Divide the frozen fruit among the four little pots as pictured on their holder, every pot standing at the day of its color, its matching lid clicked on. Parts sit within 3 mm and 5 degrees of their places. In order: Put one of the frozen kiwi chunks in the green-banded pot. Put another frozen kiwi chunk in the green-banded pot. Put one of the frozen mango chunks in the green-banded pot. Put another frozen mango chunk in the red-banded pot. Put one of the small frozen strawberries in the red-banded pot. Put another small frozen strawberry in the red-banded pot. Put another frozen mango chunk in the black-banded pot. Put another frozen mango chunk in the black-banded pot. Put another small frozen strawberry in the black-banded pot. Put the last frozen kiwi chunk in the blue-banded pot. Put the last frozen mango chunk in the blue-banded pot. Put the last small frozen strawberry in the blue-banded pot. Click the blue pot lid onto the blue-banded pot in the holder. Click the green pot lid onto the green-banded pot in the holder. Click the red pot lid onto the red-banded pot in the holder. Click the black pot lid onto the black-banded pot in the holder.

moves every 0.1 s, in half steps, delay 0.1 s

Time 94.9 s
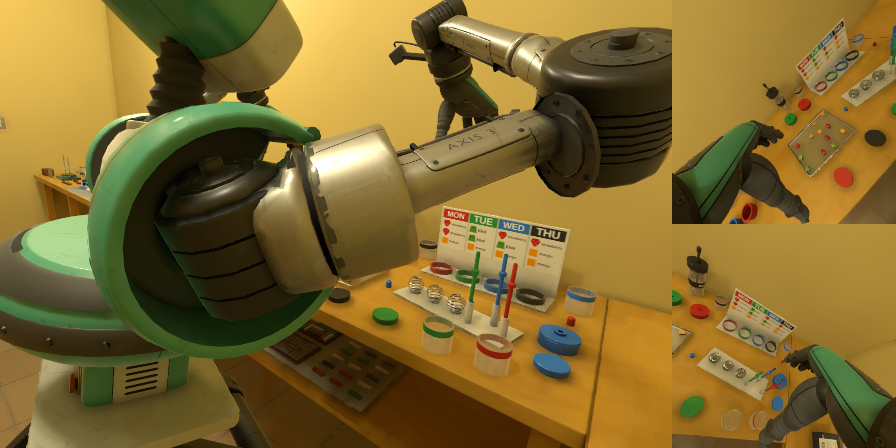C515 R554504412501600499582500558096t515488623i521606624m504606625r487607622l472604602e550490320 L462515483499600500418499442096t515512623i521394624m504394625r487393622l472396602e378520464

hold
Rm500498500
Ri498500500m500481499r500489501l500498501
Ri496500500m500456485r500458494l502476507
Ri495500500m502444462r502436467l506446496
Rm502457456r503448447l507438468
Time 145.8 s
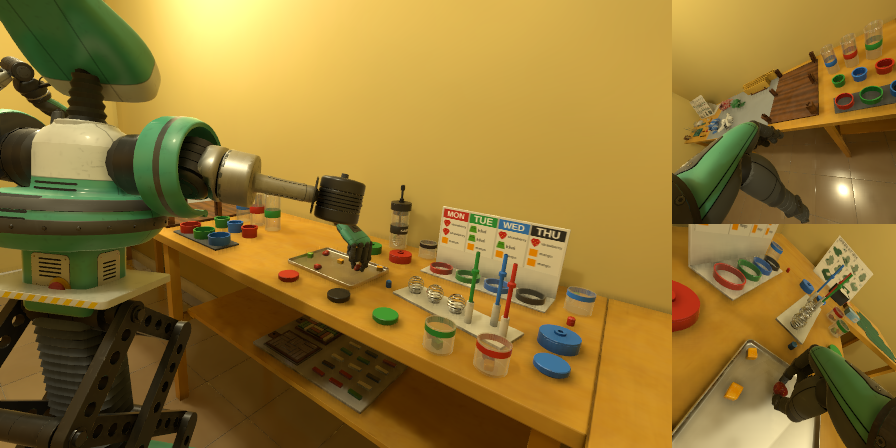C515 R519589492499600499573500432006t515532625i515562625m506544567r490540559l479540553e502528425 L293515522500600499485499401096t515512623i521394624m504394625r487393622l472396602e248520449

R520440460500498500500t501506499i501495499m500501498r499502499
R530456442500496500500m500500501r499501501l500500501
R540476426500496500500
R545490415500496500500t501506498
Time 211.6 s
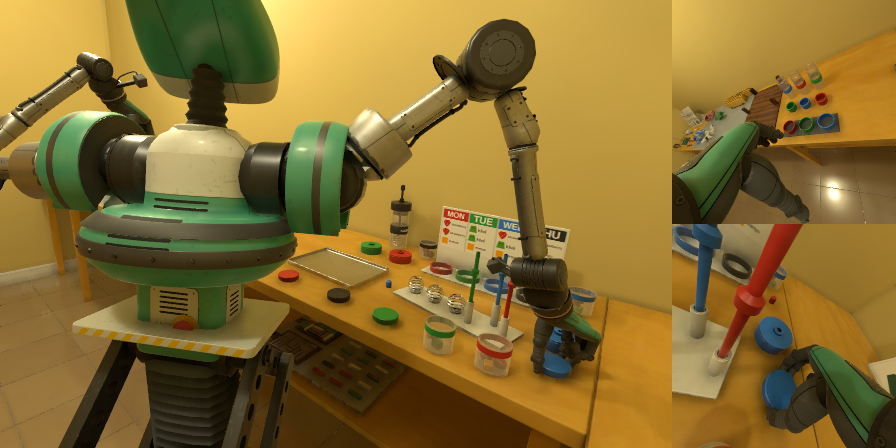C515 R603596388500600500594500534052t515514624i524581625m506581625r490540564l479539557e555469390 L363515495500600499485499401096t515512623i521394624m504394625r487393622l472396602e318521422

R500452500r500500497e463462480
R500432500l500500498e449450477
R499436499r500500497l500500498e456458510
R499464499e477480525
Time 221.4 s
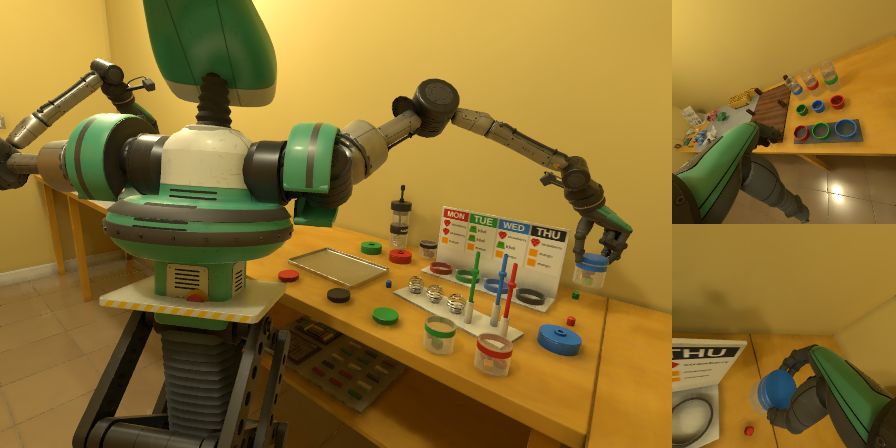C515 R651560438501600500600499509052t515514624i523580625m506580624r490542556l478542551e549482447 L357515515500600499486499401096t515512623i521394624m504394625r487393622l472396602e313521441

hold
hold
hold
hold
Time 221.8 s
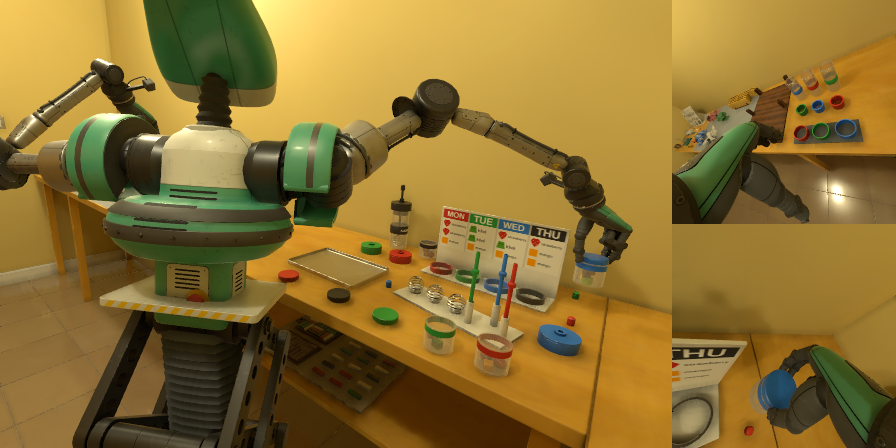C515 R651560438501600500600500509052t515514624i523580625m506580624r490542556l478542551e550482447 L357515515500600499486499401096t515512623i521394624m504394625r487393622l472396602e313521441

hold
hold
B498505500
B495514500
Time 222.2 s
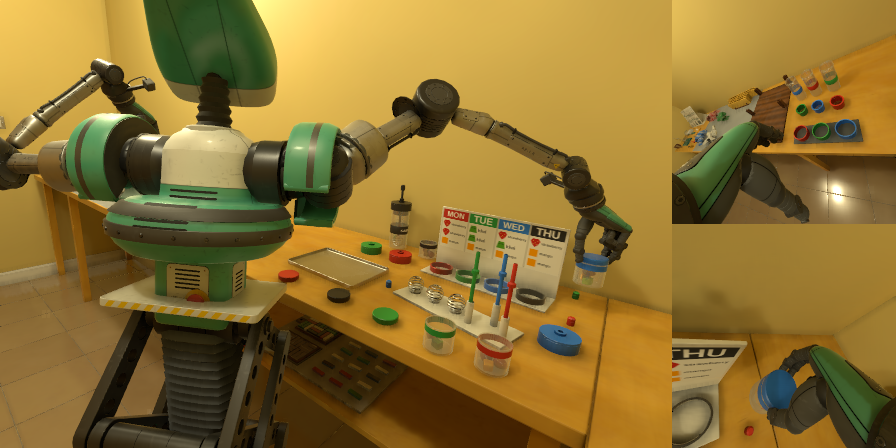C515 R651560438500600500600500509052t515514624i523580625m506580624r490542556l478542551e549482447 L357515515500600499487499401096t515512623i521394624m504394625r487393622l472396602e312521441

B491525500
B488534500
B486540500
B485541500
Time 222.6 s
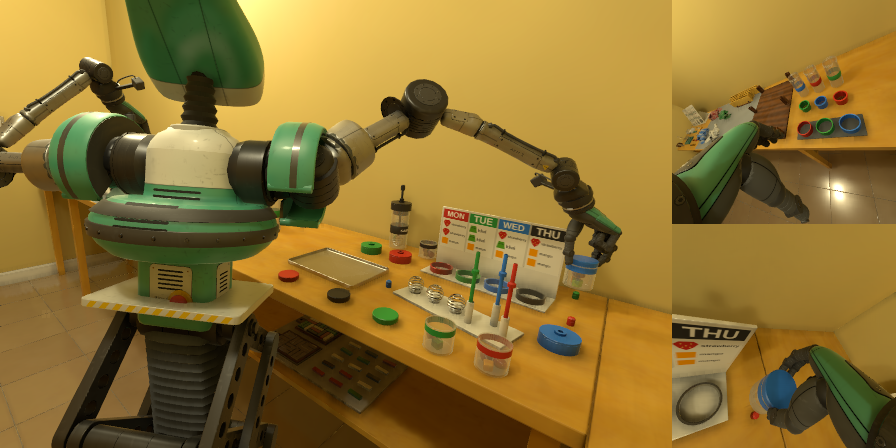C515 R639560435500600500600500509052t515514624i523580625m506580624r490542556l478542551e535482444 L345515513499600499487499401096t515512623i521394624m504394625r487393622l472396602e298521438

B486538500
B489532500
Rt502536491r500501500 B492523500
B496512500
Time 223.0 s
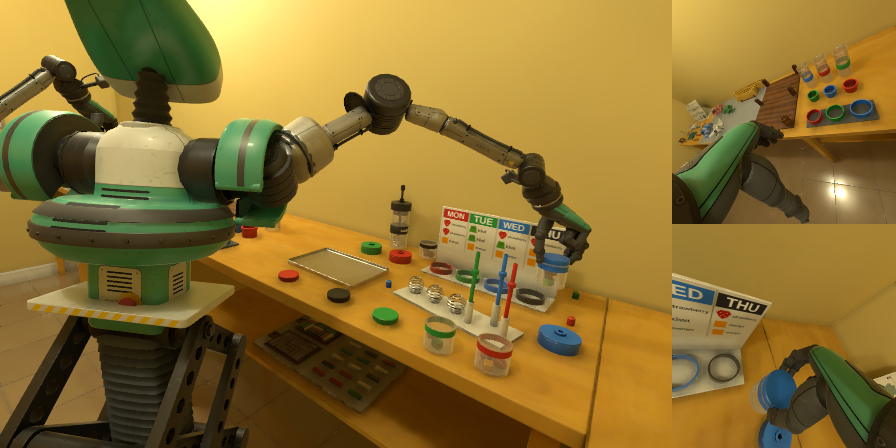C515 R622559432501600500600499509052t515514624i523580625m506580624r490542556l478542551e520482441 L327515509500600499486499401096t515512623i521394624m504394625r487393622l472396602e284521435

hold
hold
hold
hold
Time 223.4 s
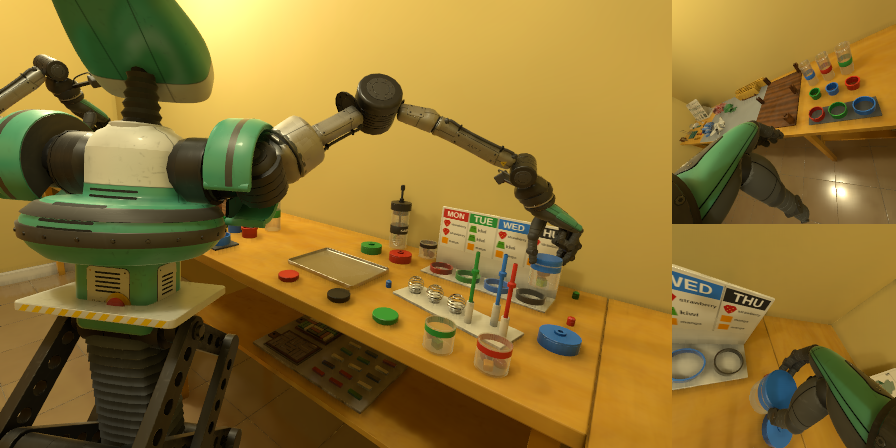C515 R621560432501600500600499509052t514514624i524580625m506580624r490543556l478542551e519482441 L326515509500600499486499401096t515512623i521394624m504394625r487393622l472396602e283521435

hold
hold
hold
hold
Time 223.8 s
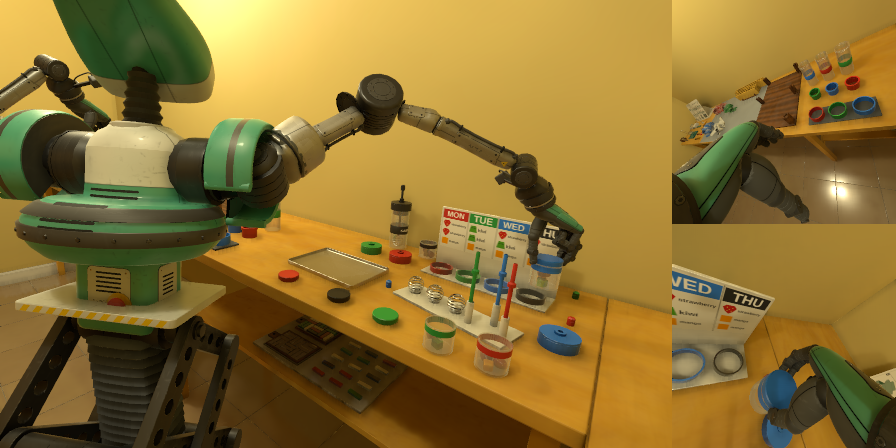C515 R621559431501600500600499509052t514514624i524580625m506580624r490543556l478542551e519482441 L326515509500600499487499401096t515512623i521394624m504394625r487393622l472396602e283521435

hold
hold
R499470499
R499440499
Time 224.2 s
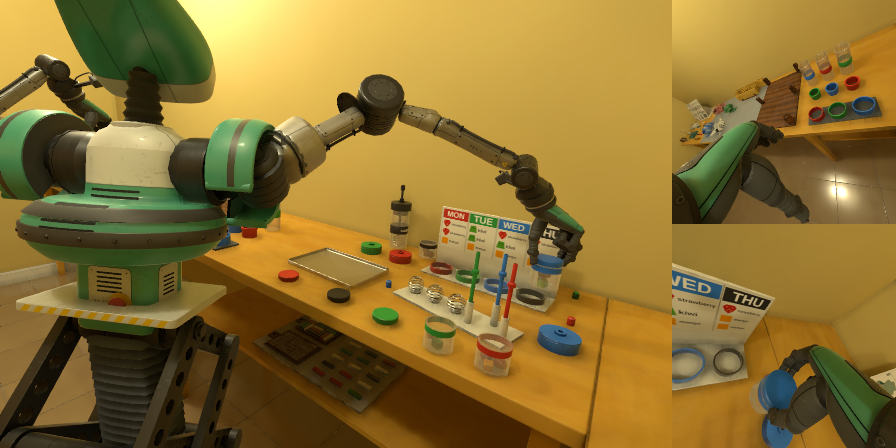C515 R621559431500600500600500509052t514514624i524580625m506580625r490543556l478542551e519481441 L326515509500600499487499401096t515512623i521394624m504394625r487393622l472396602e283521435

R499414501
R499402501e482466490
R500400500e483440449
R500406497t504536491e486432418
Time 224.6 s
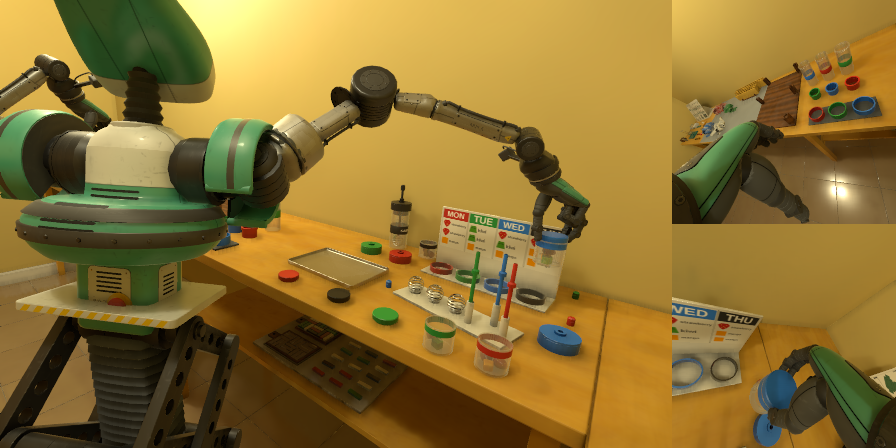C515 R621541432500600500600500509052t514514624i524580625m506580625r490543556l478542551e515473437 L326515509500600499487499401096t515512623i521394624m504394625r487393622l472396602e283521435

R500404497e489444412
R500400497e492462429
R501410499e494478458
R501430499
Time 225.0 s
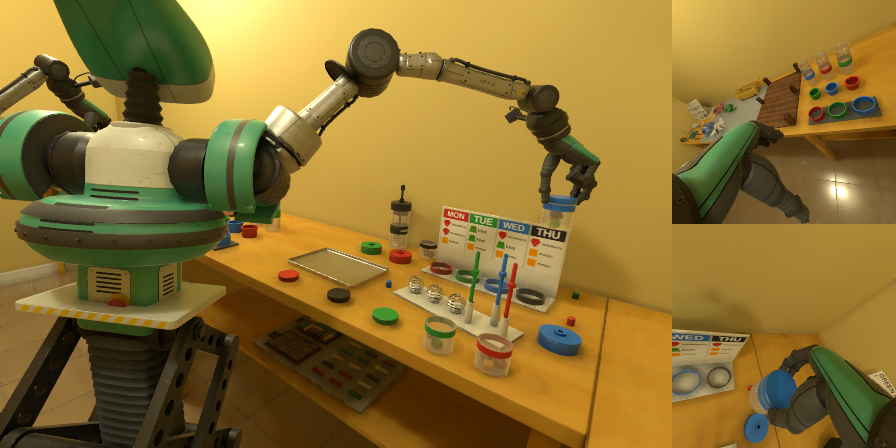C515 R621520432501600500600499509052t514514624i524580625m506580624r490543556l478542551e513463423 L326515509500600499487499401096t515512623i521394624m504394625r487393622l472396602e283521435

R500458500
hold
hold
hold
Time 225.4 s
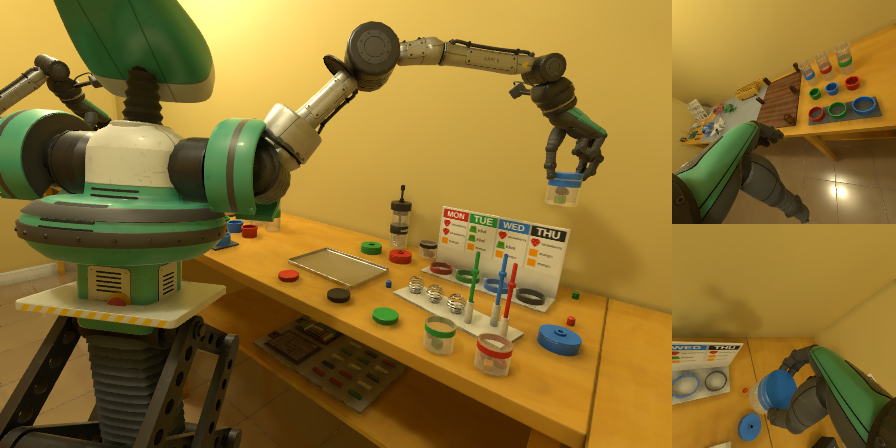C515 R621512432500600500600500509052t515514624i524580625m506580625r490543556l478542551e512463422 L326515509500600499486499401096t515512623i521394624m504394625r487393622l472396602e283521435

R500500500
hold
hold
B504502500
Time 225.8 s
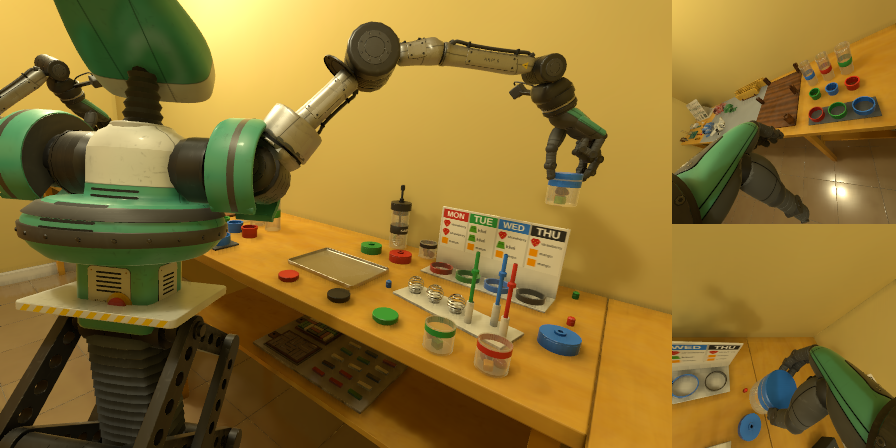C515 R621512432500600500600500509052t515514624i524580625m506580624r490543556l478542551e513463422 L326515509500600499486499401096t515512623i521394624m504394625r487393622l472396602e283521435

B513506500
B523510500
B530512500
B533514500
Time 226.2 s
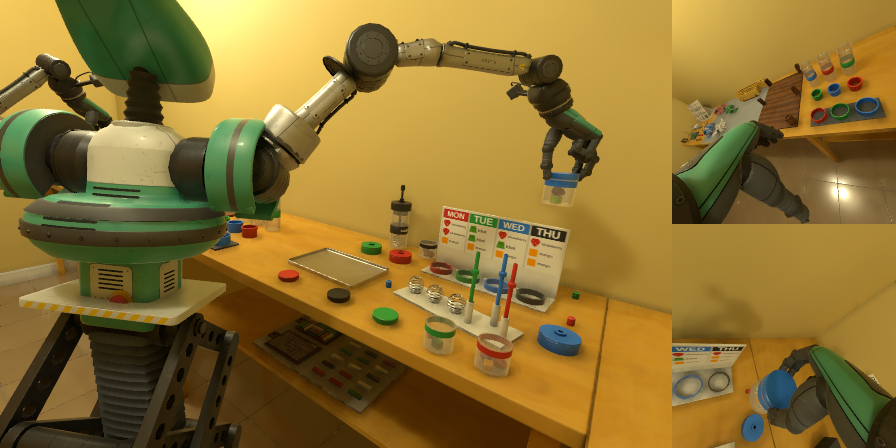C515 R619513437500600500600500509052t515514624i524580625m506580624r490543556l478542551e510463431 L325514515500600500487500401096t515512623i521394624m504394625r487393622l472396602e280521444

B532513500
B526511500
B517507500
hold
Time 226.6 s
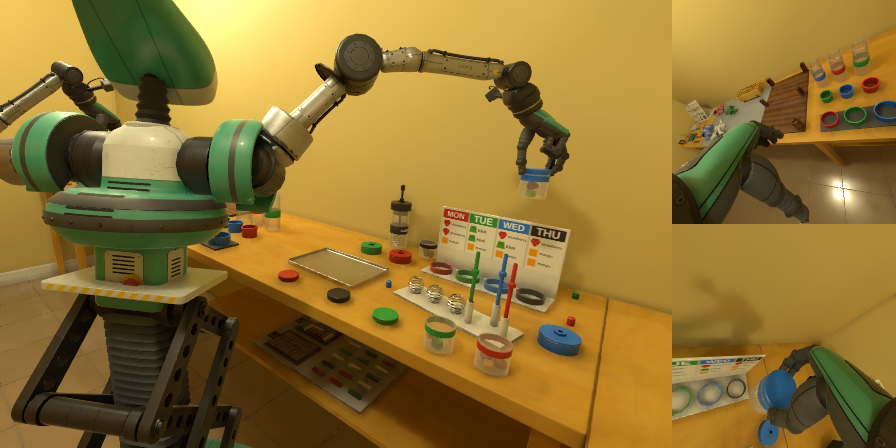C515 R615512453500600499600500510052t515514624i524580625m506580625r490543556l478542551e507463443 L321516530500600499487499401096t515512623i521394624m504394625r487393622l472396602e277521456

hold
B500500500
hold
hold
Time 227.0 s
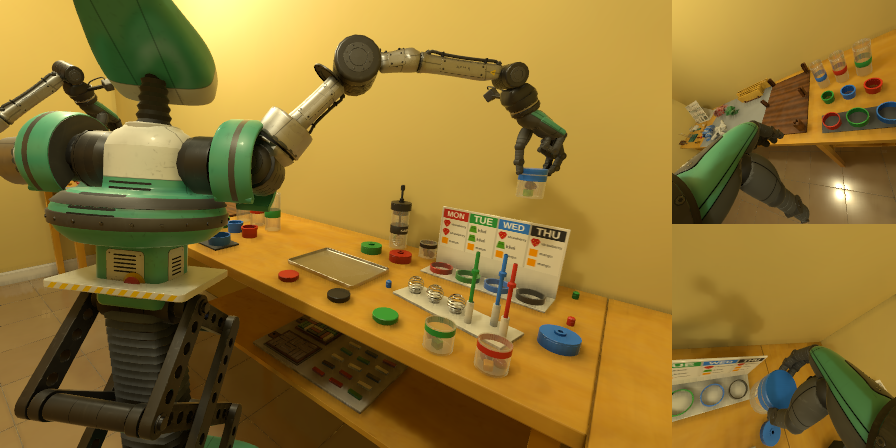C515 R616513452500600500600500509052t515514624i524580625m506580624r490543556l478542551e507463443 L321515529500600500486500401096t515512623i521394624m504394625r487393622l472396602e277521456

hold
hold
hold
hold
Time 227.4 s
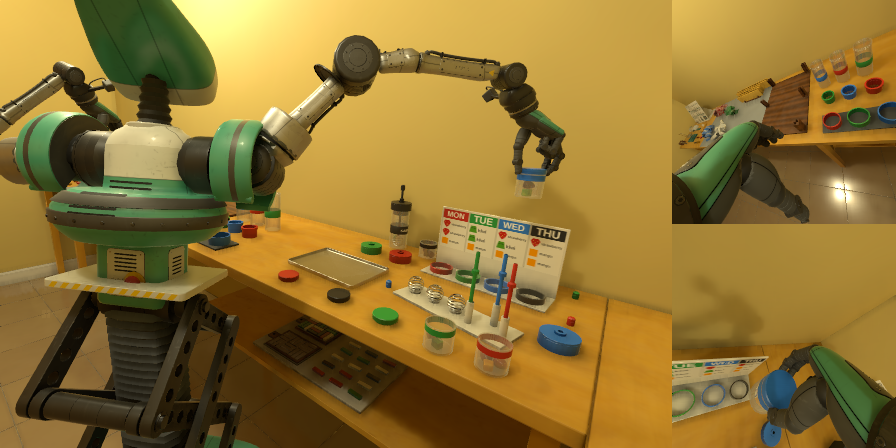C515 R615512453500600500600500509052t515514624i524580625m506580624r490543556l478542551e507463444 L320515530500600499487499401096t515512623i521394624m504394625r487393622l472396602e277521457

hold
hold
hold
hold
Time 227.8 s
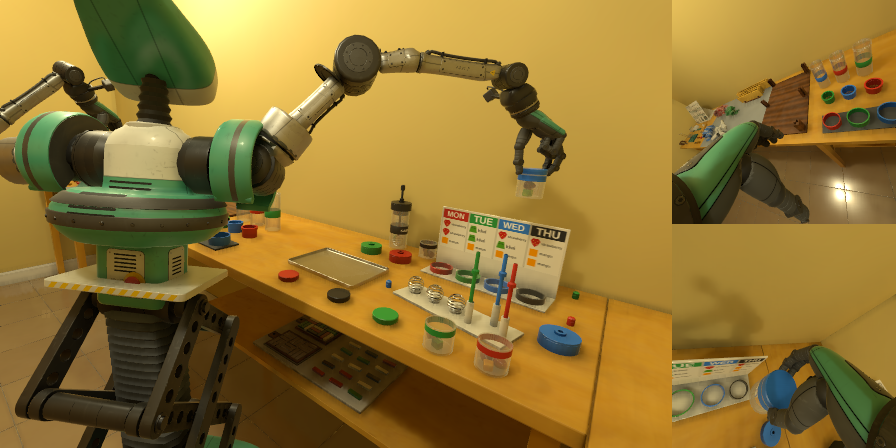C515 R615513453500600500600500509052t515514624i524580625m506580624r490543556l478542551e507463444 L321515530500600499486499401096t515512623i521394624m504394625r487393622l472396602e277521456

hold
hold
hold
hold
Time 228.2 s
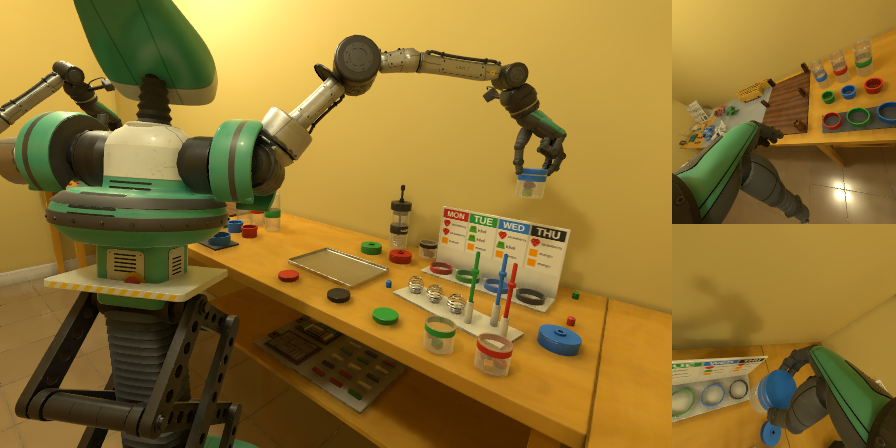C515 R615513453500600500600500509052t515514624i524580625m506580624r490543556l478542551e507463444 L321515530500600499486499401096t515512623i521394624m504394625r487393622l472396602e277521456

hold
hold
R518516507500494500500e521522507
R537536517500490500500e540544514
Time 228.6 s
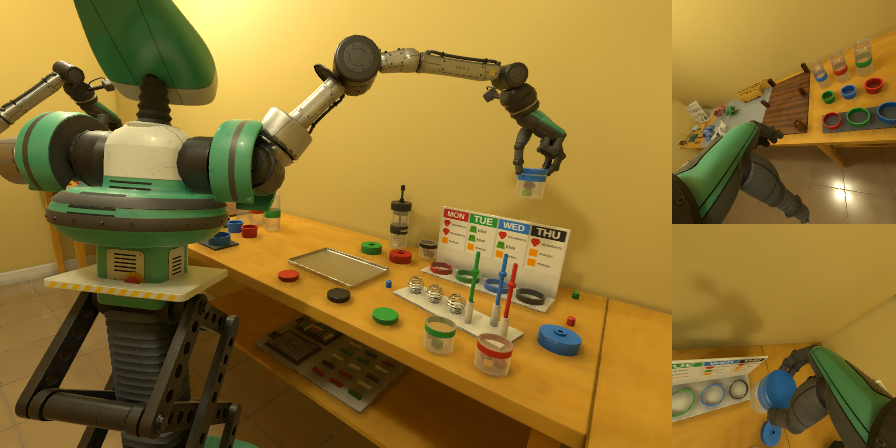C515 R615513453500600500600500509052t515514624i524580625m506580624r490543556l478542551e507463444 L321515530500600499486499401096t515512623i521394624m504394625r487393622l472396602e277521456

R541564524e540554528
R530584527500502500500e527550544
R504594524500514500500e504534558
R482596521500522500500e487520561
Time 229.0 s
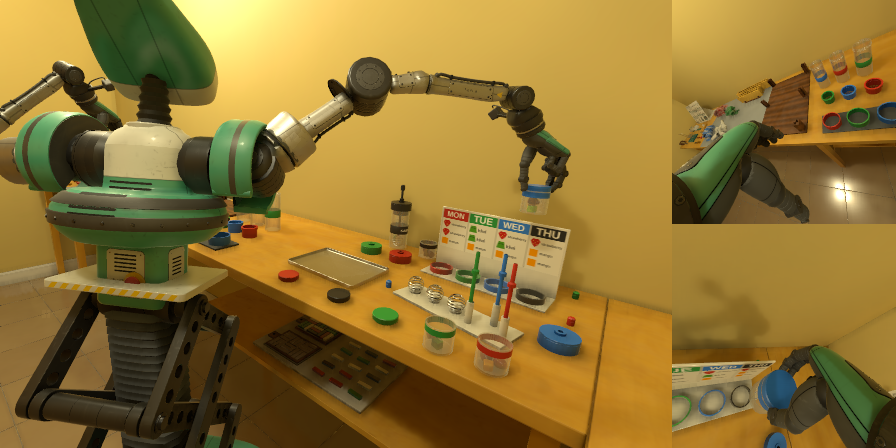C515 R623528458500600499599500512052t515514624i524580625m506580624r490543556l478542551e514475453 L321515530500600499487499401096t515512623i521394624m504394625r487393622l472396602e277521456

R477596520501524499500
R483600520501524499500
R489600523500522500500
R491600525501518501500
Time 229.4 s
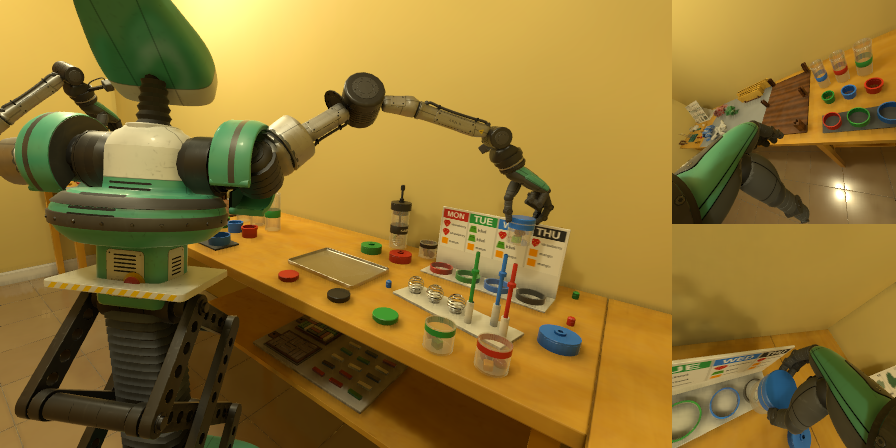C515 R619549463500600500600500494052t515514624i524580625m506580624r490543556l478542551e512482465 L320515530500600499487499401096t515512623i521394624m504394625r487393622l472396602e277521457

R494594528501514501500e508548528
R494584528500510500500e508546523
R494566525500508500500
R494550517500506500500
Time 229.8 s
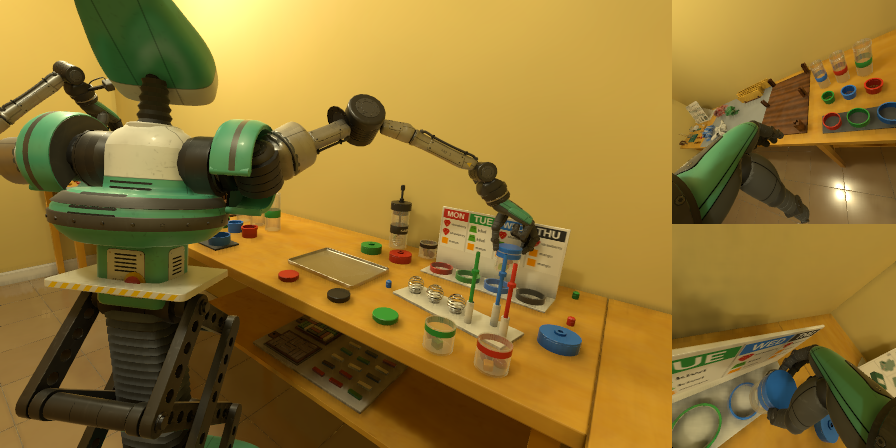C515 R618569469500600500599500484052t515514624i524580625m506580625r490543556l478542551e514492470 L321515530500600499486499401096t515512623i521394624m504394625r487393622l472396602e277521456

R497526508
hold
R500498500
hold
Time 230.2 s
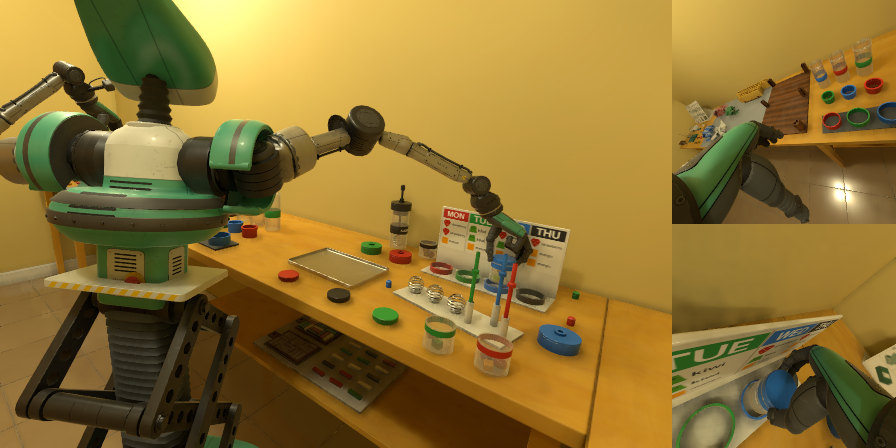C515 R617574470500600500598500482052t515514624i524580625m506580625r490543556l478542551e514495472 L321515530500600499486499401096t515512623i521394624m504394625r487393622l472396602e277521457

hold
R497506506
R494514508499500499500
R494520506t505536491
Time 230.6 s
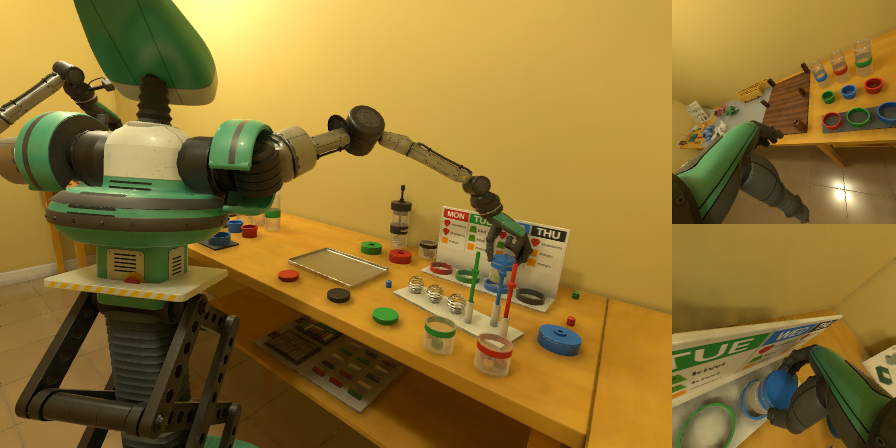C515 R617574471500600500598500482052t515514624i524580625m506580624r490543556l478542551e514495472 L321515530500600499486499401096t515512623i521394624m504394625r487393622l472396602e277521457

R499520501
R501520499
R500520497
R500512500
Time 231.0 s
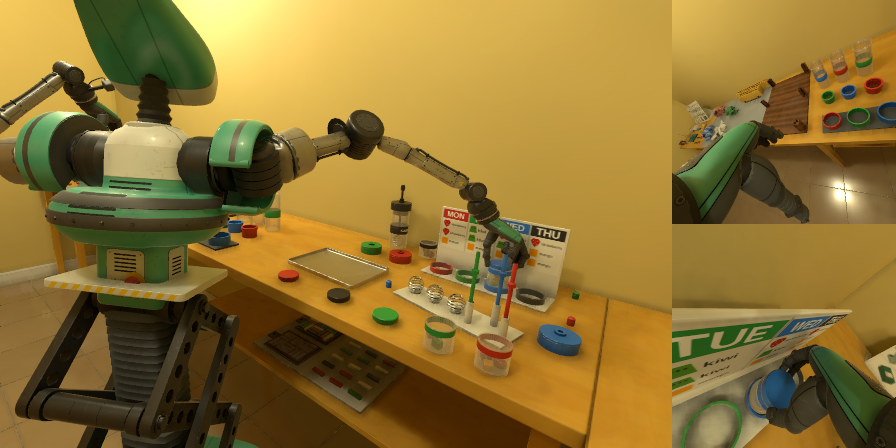C515 R617579472500600499598499482052t517514624i524581625m506580624r490543556l478542551e514498473 L321515530500600499486499401096t515512623i521394624m504394625r487393622l472396602e277521457

hold
Rt502536491
hold
hold
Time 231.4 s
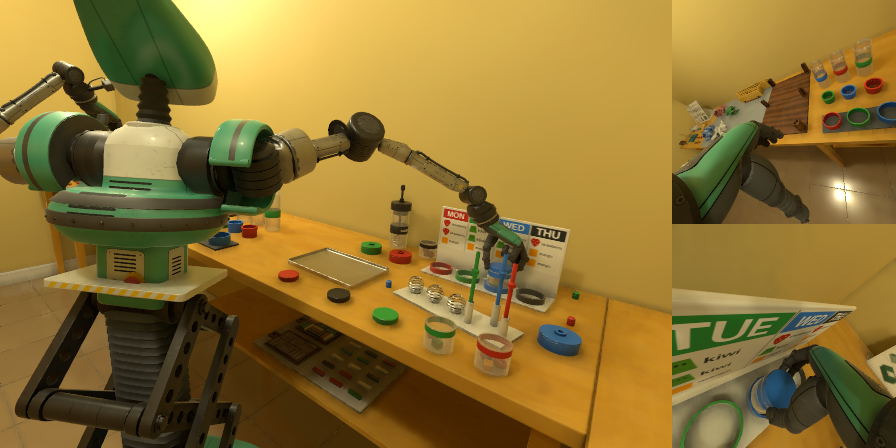C515 R617580472500600500598499482052t516514624i524581625m506580625r490543556l478542551e514499473 L320515530500600499486499401096t515512623i521394624m504394625r487393622l472396602e277521457

hold
hold
hold
hold
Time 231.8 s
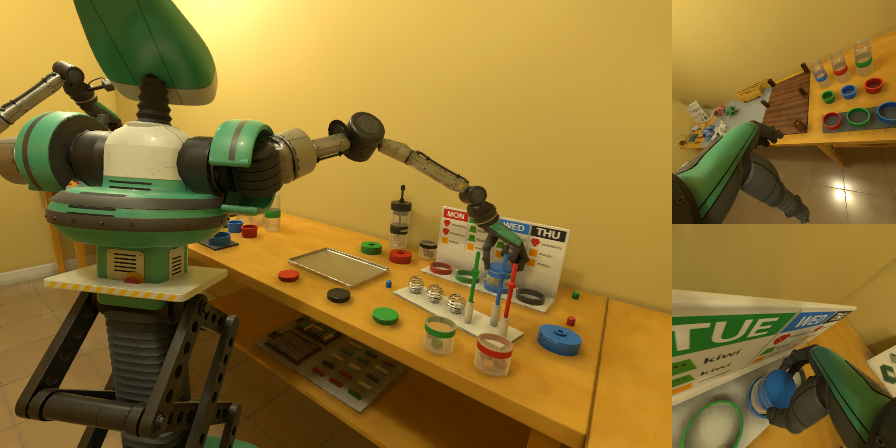C515 R617580472500600500598500482052t516514624i523581625m506580625r490543556l478542551e514499473 L320515530500600499486499401096t515512623i521394624m504394625r487393622l472396602e277521457

Rt500522496i499489499m500490498
R500498500t500504500i500498500m500498500
Rt500499500i500501500m500501500
Rt500499500i500502500m500501500
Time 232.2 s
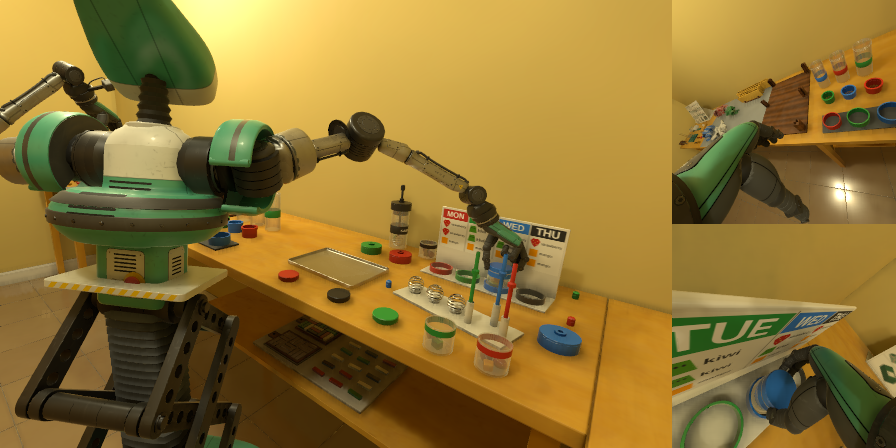C515 R617580472500600500598500482054t516512624i524581625m506580625r490543556l478542551e514498473 L321515530500600499486499401096t515512623i521394624m504394625r487393622l472396602e277521456

Rt500499500i500502500m500502500
R500494500t500498500i500503500m500502500
R500472500500494500500t500493500i500505500m500506500r500499502l500499502
R499446499500488500500t500496500i500504500r500499504l500499503
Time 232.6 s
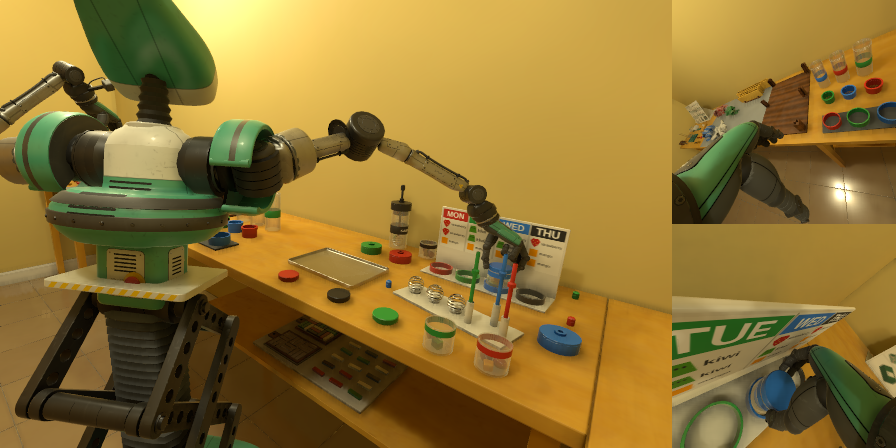C515 R617578472500600500599499484061t516509624i524585625m506584625r490543556l478542551e514497472 L321515530500600499487499401096t515512623i521394624m504394625r487393622l472396602e277521457

R497432489501482499500t500498500i500501500m500503500r500498507l501498506
R496434479501476499500m500499500l500499504
R496456476503470494500t499501500r500500504
R497478477504468490500t499501500r500500502l500500502
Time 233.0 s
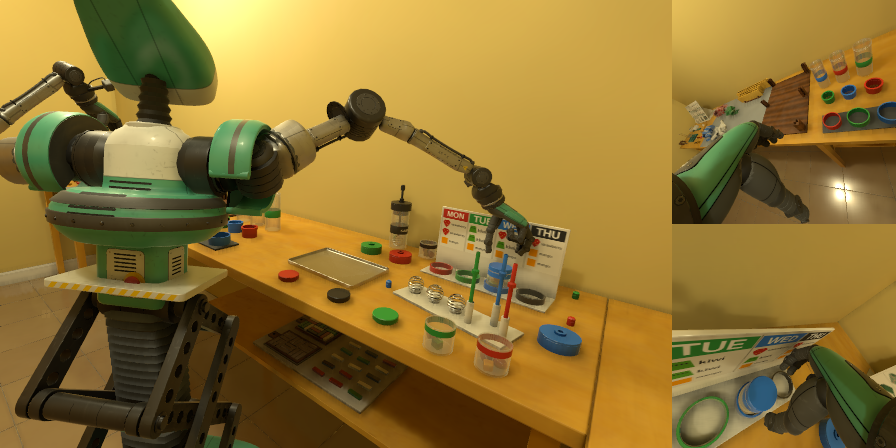C515 R616565468503600501600497501065t516507624i524586625m506586625r490541563l478540556e514482463 L320515530500600499486499401096t515512623i521394624m504394625r487393622l472396602e277521457

R497490477504466490500r500500502
R494492475504466490500t500498500i500503500m500504500
R494494472504466490500t500496500i500504500m500505500r500500502l501500502e517476387
R493496470504466490500r500499501e514490384
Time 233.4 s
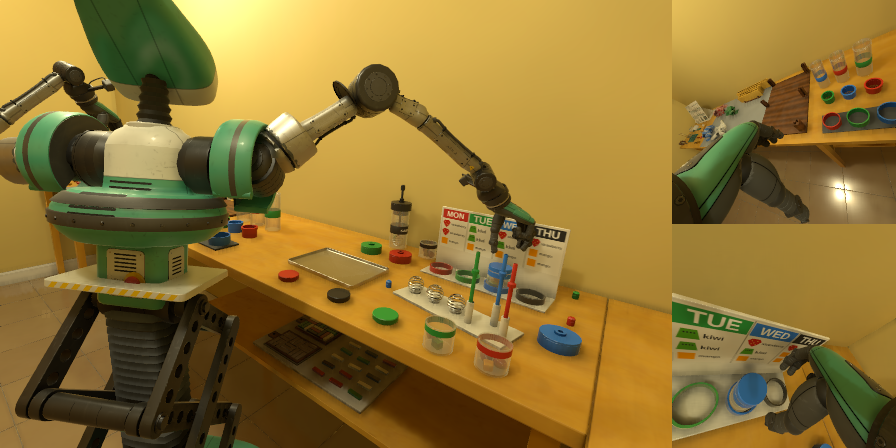C515 R615564463509599506596489526068t515505624i524588625m506589625r490541565l478540558e517474440 L321515530500600499486499401096t515512623i521394624m504394625r487393622l472396602e277521457

R492496469507466490500t500498500e511502384
R490498470507466490500
R487498473504466490500l500499500
R486498475504466490500e497522415
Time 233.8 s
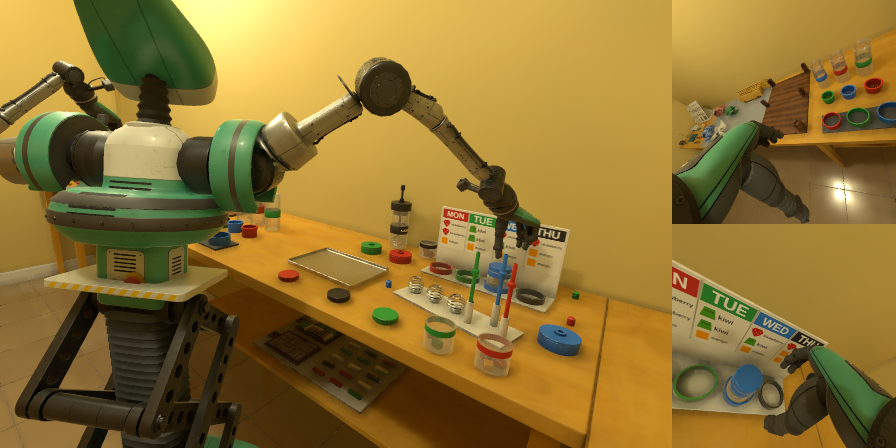C515 R613564458514598512587482546072t515503624i524590625m506590625r490540566l479540559e519475422 L321515530500600499486499401096t515512623i521394624m504394625r487393622l472396602e277521457

R484498476504466490500e496522428
R482500479506466489500e496522442
R479502482506466489500e494518455
R475502486504470490500e493512465
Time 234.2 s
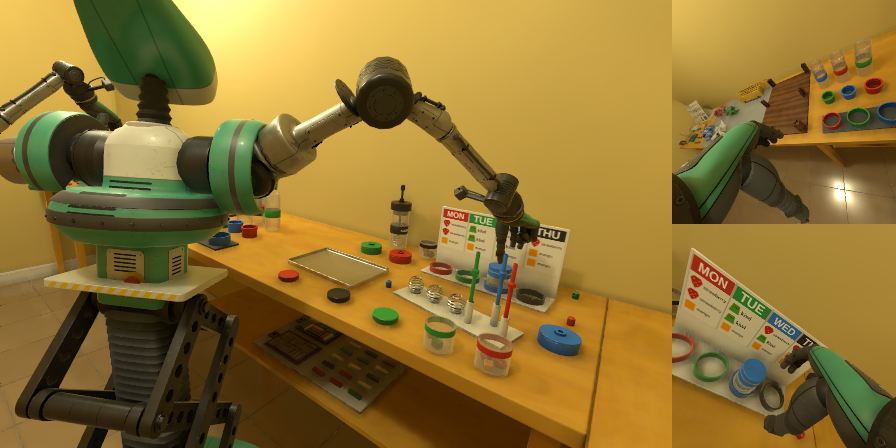C515 R609564454518596521568473568072t515503624i524590625m506591625r490540566l478539559e517481403 L321515530500600499486499401096t515512623i521394624m504394625r487393622l472396602e277521456

R466502491501484496500
R455504500499500501500
R438506517497514506500
R424508534494524508500
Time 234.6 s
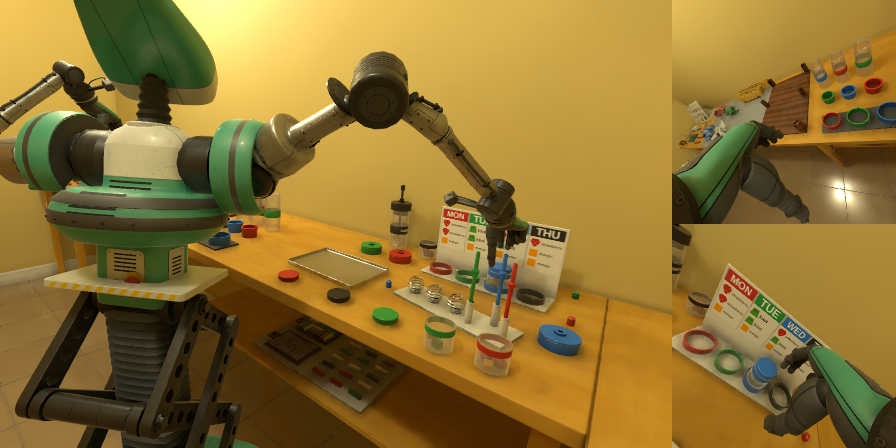C515 R599565454518596521566472569072t515503624i524590625m506591625r490540566l478539559e513478397 L321515530500600499486499401096t515512623i521394624m504394625r487393622l472396602e277521456

R412512542494528511500
R408514547496528510500
R408514547494526508500e486514466
R409514545493526510500
